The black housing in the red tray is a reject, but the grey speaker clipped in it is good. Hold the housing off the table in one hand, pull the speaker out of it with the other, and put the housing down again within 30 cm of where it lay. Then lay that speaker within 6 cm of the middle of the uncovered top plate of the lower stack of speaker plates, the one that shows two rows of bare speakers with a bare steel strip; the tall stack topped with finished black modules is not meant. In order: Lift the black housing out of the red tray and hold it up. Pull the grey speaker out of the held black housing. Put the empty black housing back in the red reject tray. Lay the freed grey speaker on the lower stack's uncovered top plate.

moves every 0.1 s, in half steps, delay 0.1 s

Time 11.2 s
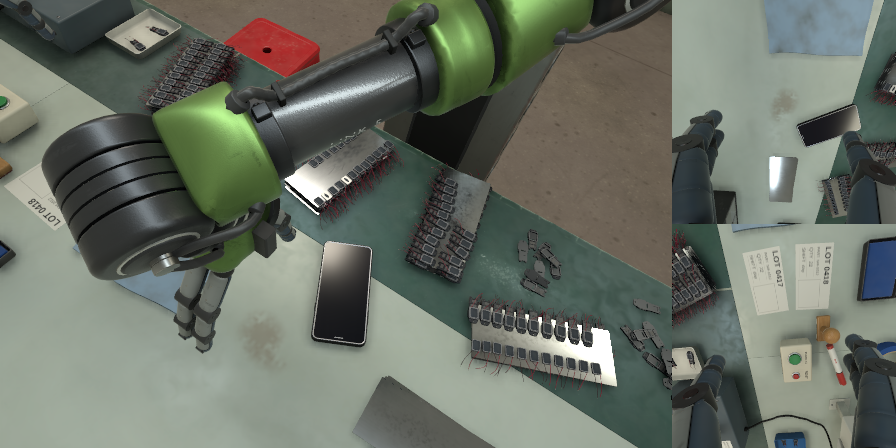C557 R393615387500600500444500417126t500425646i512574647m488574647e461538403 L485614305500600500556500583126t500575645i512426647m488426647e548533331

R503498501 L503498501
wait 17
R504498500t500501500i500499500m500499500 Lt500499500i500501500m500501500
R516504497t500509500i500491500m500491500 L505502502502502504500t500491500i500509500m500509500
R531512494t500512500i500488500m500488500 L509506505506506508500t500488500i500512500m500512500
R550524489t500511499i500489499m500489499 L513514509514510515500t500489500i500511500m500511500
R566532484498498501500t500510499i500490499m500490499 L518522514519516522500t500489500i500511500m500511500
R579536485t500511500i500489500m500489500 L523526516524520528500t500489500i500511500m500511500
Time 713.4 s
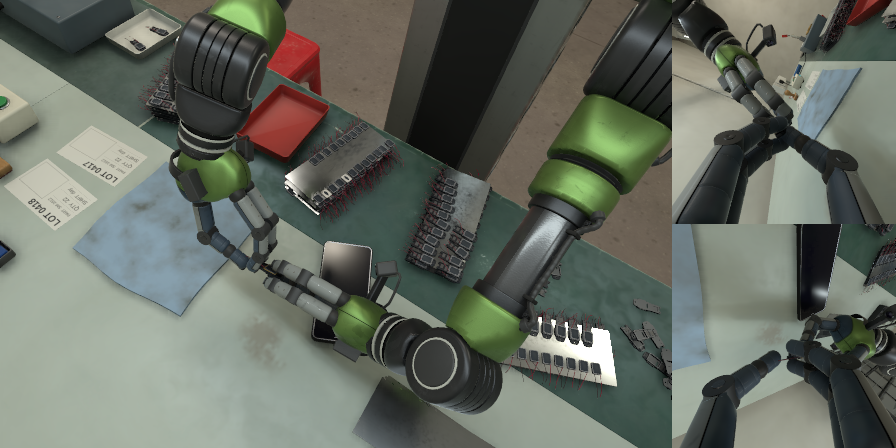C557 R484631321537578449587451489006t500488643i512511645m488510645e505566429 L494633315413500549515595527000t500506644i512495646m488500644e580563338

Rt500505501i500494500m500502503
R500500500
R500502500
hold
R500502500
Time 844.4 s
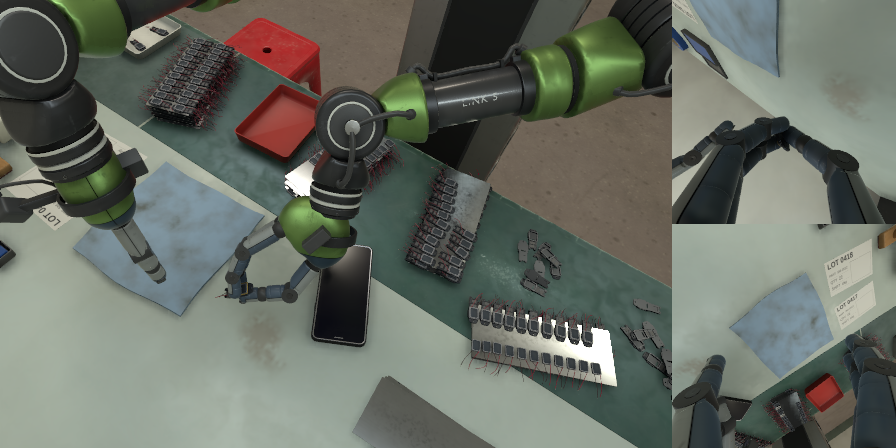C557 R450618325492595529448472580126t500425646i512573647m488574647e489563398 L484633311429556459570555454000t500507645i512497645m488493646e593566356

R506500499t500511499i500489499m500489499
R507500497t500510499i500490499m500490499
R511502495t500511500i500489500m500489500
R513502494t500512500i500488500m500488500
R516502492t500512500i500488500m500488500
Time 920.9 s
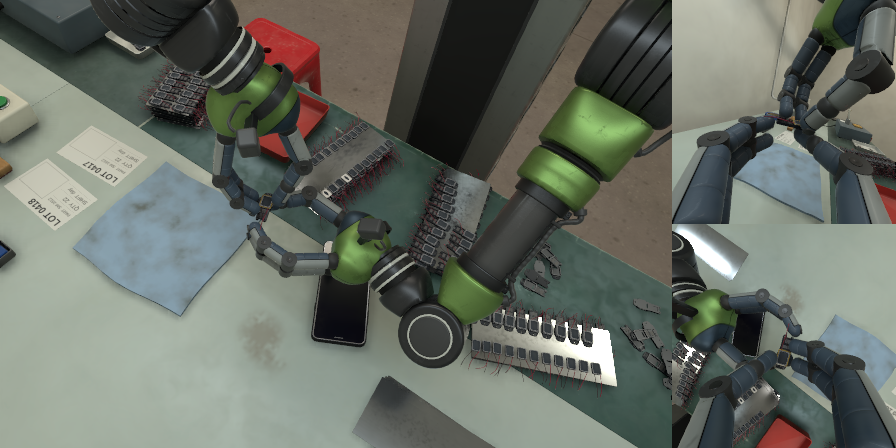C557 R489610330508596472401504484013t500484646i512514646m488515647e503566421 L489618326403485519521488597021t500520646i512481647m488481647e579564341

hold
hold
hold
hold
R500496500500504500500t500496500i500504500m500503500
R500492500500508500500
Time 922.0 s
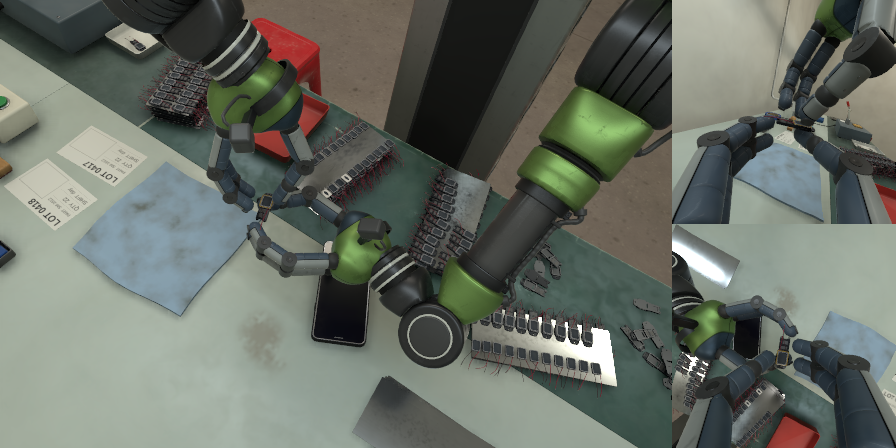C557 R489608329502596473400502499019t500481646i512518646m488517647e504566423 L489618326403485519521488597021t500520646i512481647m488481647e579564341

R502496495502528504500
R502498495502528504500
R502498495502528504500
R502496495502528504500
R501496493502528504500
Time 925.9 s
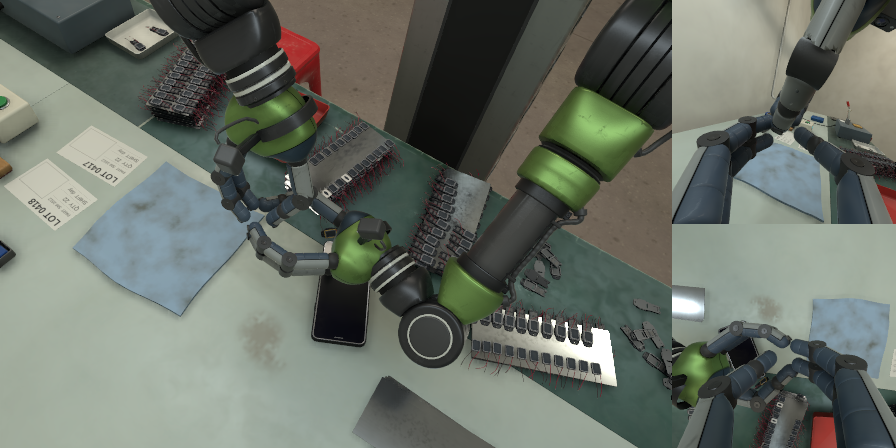C557 R488611326488597477407497535015t500483645i512516646m488515647e504566426 L489618326403485519521488597021t500519645i512481647m488481647e579564341

hold
R501498502500504500500
R501498502500508500500
R499498503500510500500
R499500503500512500500
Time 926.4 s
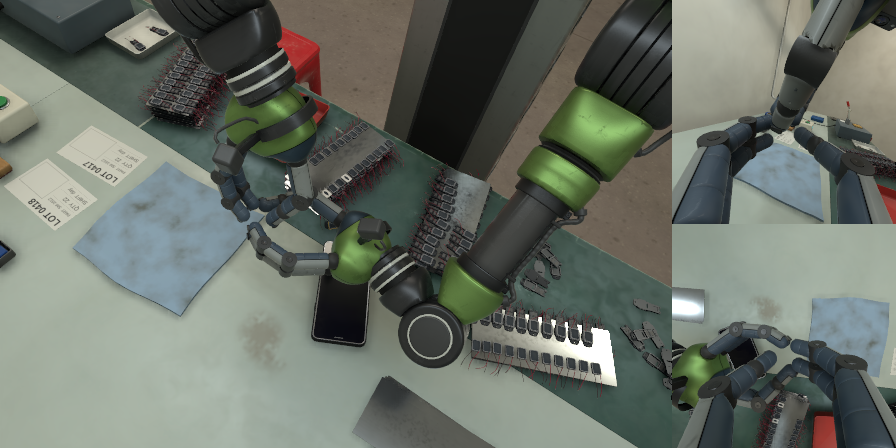C557 R488611326488597478408497538015t500483645i512516646m488515647e504566427 L489618326403485519521488597021t500519645i512481647m488481647e579564341

R498500501500512500500
R498498501500512500500
hold
R501498502500506500500
hold
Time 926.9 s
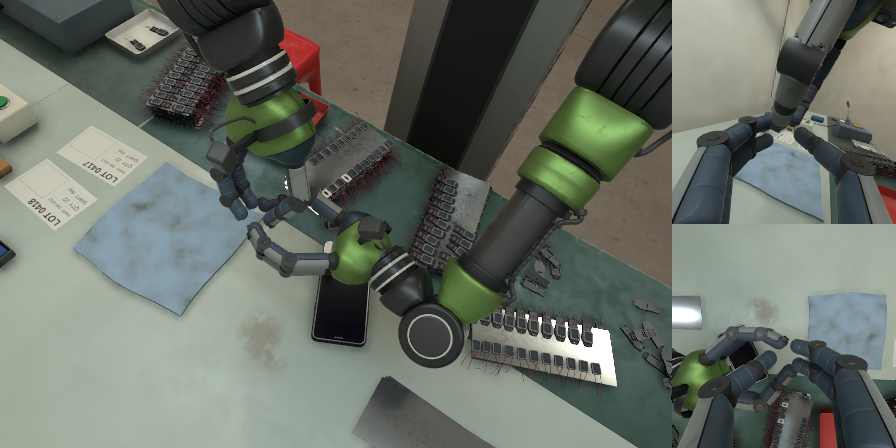C557 R488611326487597479410497544015t500483645i512516646m488515647e504566428 L489618326403486519521488597021t500519645i512481647m488481647e579564341

hold
hold
R501490502
R501480502 L501500502
R501470502 L501502502
R501470502 L502506499
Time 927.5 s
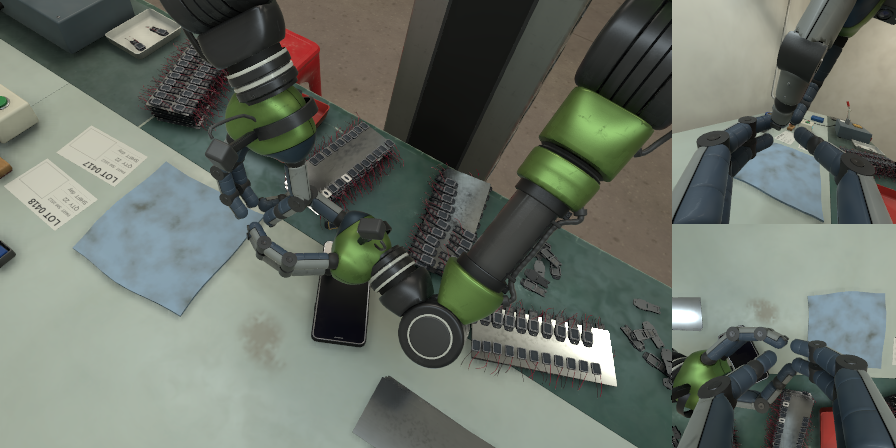C557 R488610326486597479411497545015t500483645i512516646m488515647e504566428 L489618326403485519521488597021t500519645i512481647m488481647e579564341

R501476502 L506506493499498498500
L509504482499494498500
L518502467499490494500
L525502450500484491500
L535500435498478487500
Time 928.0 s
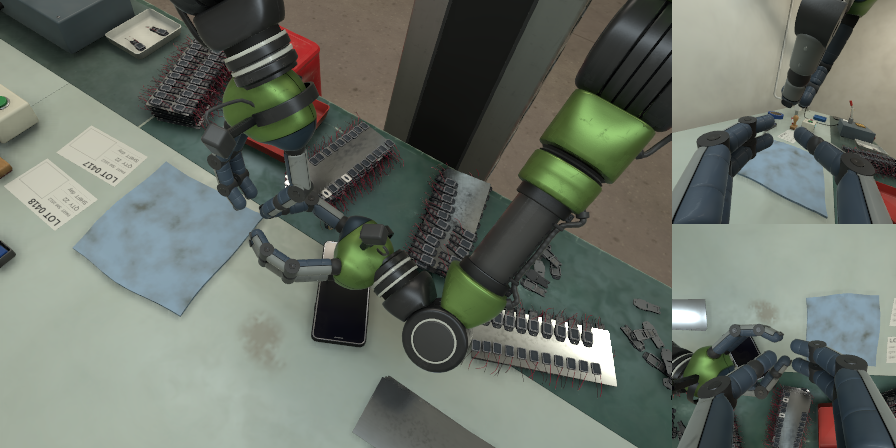C557 R488606326486597479411497545015t500483645i512516646m488515647e504566427 L491619323402487516518488598021t500519645i512481647m488481647e580564341

R503500501 L543498422499474485500
R507506506502498499500 L553496415500470482500
R515516508504494498500 L560494412502468481500
R527532516508488498500 L564492416502466481500
R540546523510482498500 L566488420503468483500
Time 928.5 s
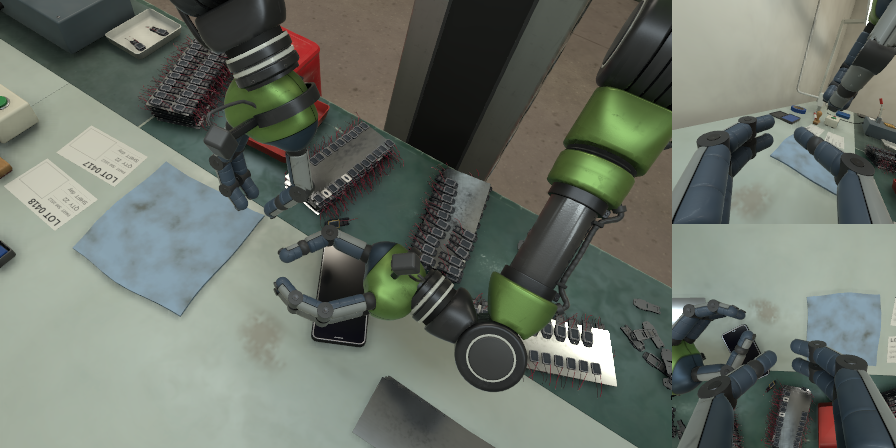C557 R489608326487597480410497544015t500483645i512516646m488515647e504566427 L500619307400498499499487599021t500519645i512481647m488481647e589566348

R552562535514476496500 L564486430502468486500
R561572544515472495500 L558486439503472488500
R565580553517468494500 L547488455502478490500
R568584559516468492500 L535490470503484492500
R566582564516468492500 L521494483
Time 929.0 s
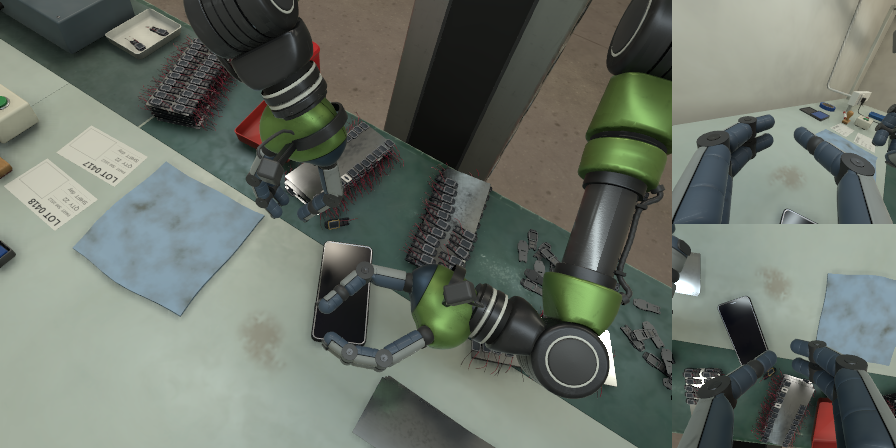C557 R499621334492599488404496527015t500483645i512516646m488516647e504565431 L512617293402508480479486597021t500519645i512481647m488481647e593566355

R565578567516468492500 L510496493501494497500
R558568566516470492500
R549560561514474493500
R537546549511480495500
R526532536507486497500
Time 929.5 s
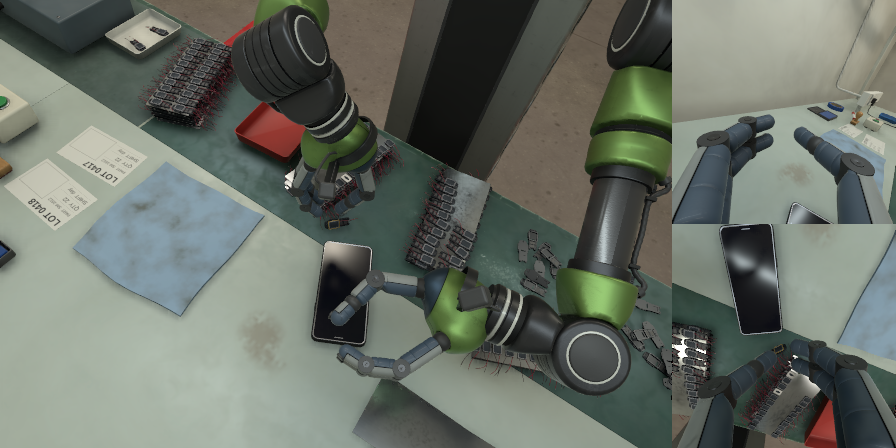C557 R511635346498600497400499507015t500483645i512516646m488516647e503565434 L513616292403510477476486596021t500519645i512481647m488481647e593566357

R516518524
hold
hold
hold
hold
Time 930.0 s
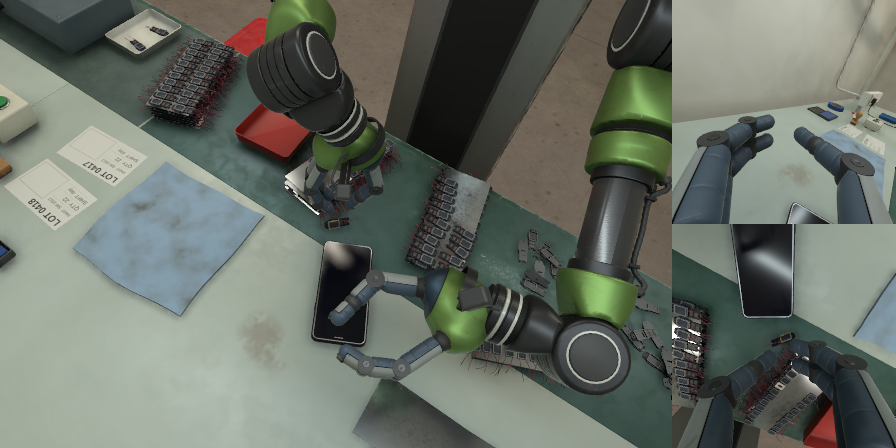C557 R513638350500600500400500502015t500483645i512516646m488516647e503565435 L513616292403510477476486596021t500519645i512481647m488481647e593566357

hold
Rt500492503i500508503m500508503
Rt500473506i500527506m500527506
Rt500454503i500545503m500546503
Rt500454497i500547497m500547497
Rt500467494i500533494m500533494
hold
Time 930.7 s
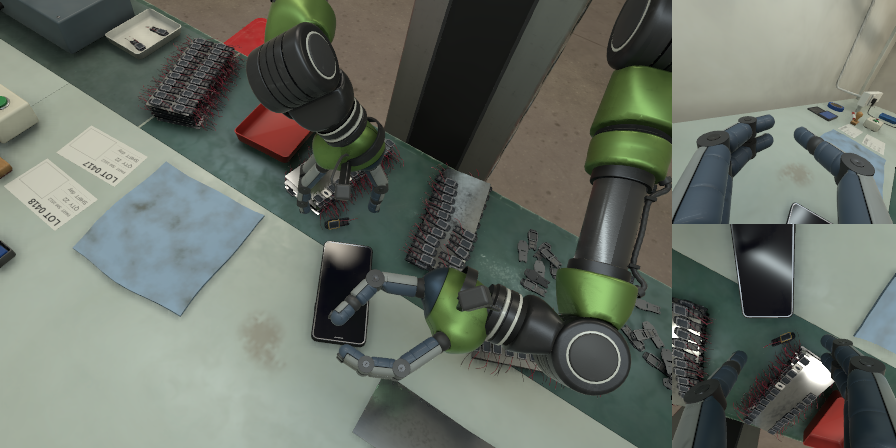C557 R513638350500600500400500502111t500435649i512563650m488563650e503565435 L513616292403510477476486596021t500519645i512481647m488481647e593566357

Rt500494498
hold
Lt500501501
Lt500508503i500492502m500492502
Lt500525506i500474505m500474505
Lt500539503i500457502m500459503
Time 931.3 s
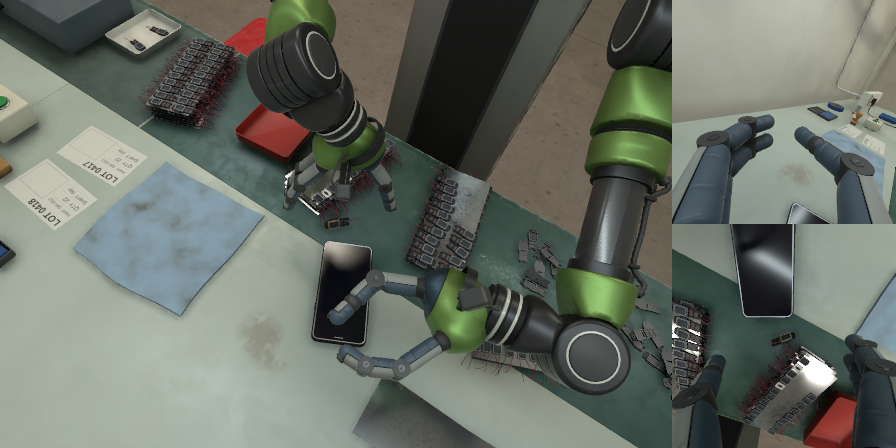C557 R513638350500600500400500502126t500425646i512574647m488574647e503565435 L513616292403510477476486596031t500525647i512477648m488477648e593566357

Lt500544497i500456497m500459498
Lt500531495i500469495m500469495
Lt500517496m500482496
hold
hold
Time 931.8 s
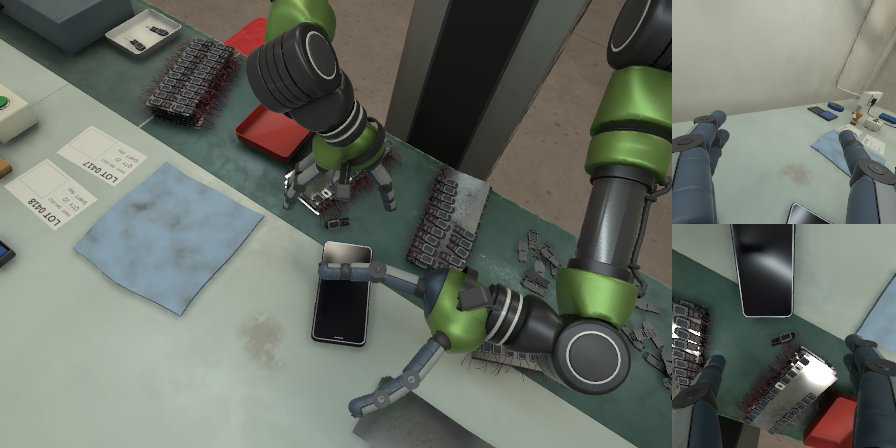C557 R513638350500600500400500502126t500425646i512574647m488574647e503565435 L513616292403510477476486596126t500574646i512427647m488427647e593566357

R494496496t500504500i500496500m500496500 Lt500497500i500504500m500504500
R483492488500504500500t500512500i500488500m500488500 Lt500488500i500511500m500512500
R465484477499508498500i500488500 L499500503i500511500
R446476466499512498500t500510499i500489499m500490499 L498502505501502497500t500490499i500510499m500510499
R425470458500514500500t500510499i500489499m500490499 L496506511504502494500t500490499i500510499m500510499
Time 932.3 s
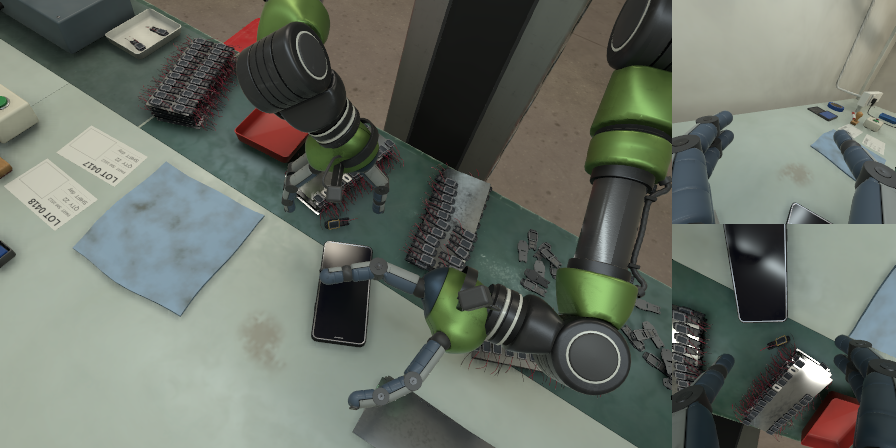C557 R509636347500600500400500506106t500438646i512560647m488561647e504565432 L513617292403510477476486596106t500562646i512439647m488439647e593566357

R405466454500516500500t500511500i500489500m500489500 L492508515508504489500t500489500i500511500m500511500
R387464454501520502500t500512500i500488500m500488500 L488512521510504484500t500489500i500512500m500512500
R374464458501522502500t500512497i500487495m500488497 L486516527513506481500t500488498i500512497m500512497
R362466466501524502500t500512493i500488491m500488493 L487518533516506477500t500489494i500512493m500512493
R355470474501522502500t500513486i500487485m500487486 L485522538517506474500t500488488i500513486m500513486
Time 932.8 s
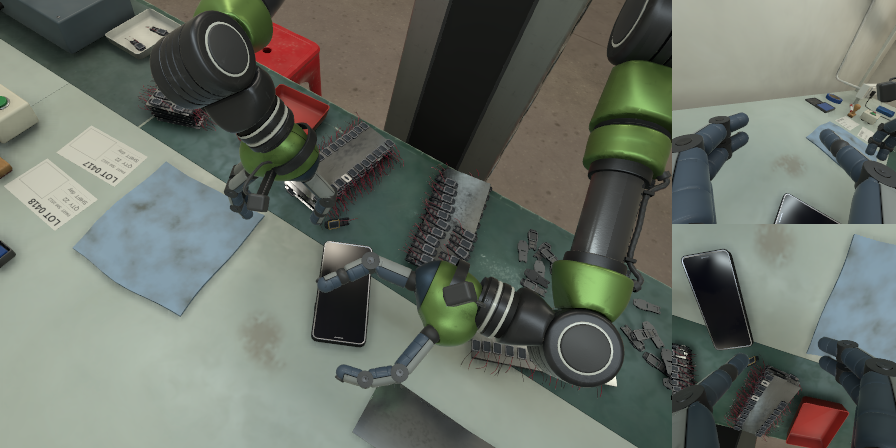C557 R487630338501600500402501519067t500456642i512540642m488542643e503566421 L511619296404522481477481595069t500544643i512458643m488458643e594566359

R355474485501522502500t500513487i500489489m500488487 L485522543519506471500t500487486i500512487m500512487
R360480494501520502500t500512491i500489493m500489491 L486526544519506466500t500488490i500511492m500511492
R373484503501520502500t500511496i500490498m500490497 L488526550520506464500t500489495i500510497m500511497
R389488508501516502500t500507499i500494499 L492528553521506461500t500491498i500511499m500510499
R415490512501514502500t500505500i500495500m500495500 L495528555522506458500t500487499i500513499m500513499
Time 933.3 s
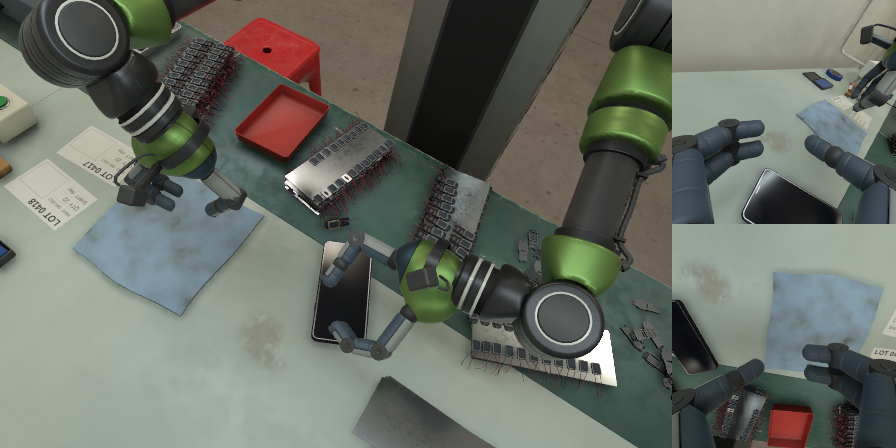C557 R461626336501600500405501532032t500475629i512524631m488524631e496566410 L508625305411545489476473593033t500526630i512476631m488476631e596566363

R439494511t500505500i500495500m500495500 L498528556521504457500t500497499i500502499m500502499
R465496506t500503499i500498499m500498499 L503528558521502455500t500491496i500506497m500506497
R485498505t500509495i500494497m500493497 L507526556521500455500t500495500i500504500m500504500
R495498503t500503499i500498499m500498499 L511526557518498454500t500494498i500505499m500505499
Rt500507497i500495498m500495498 L514526558518496454500t500500502i500501501m500501501
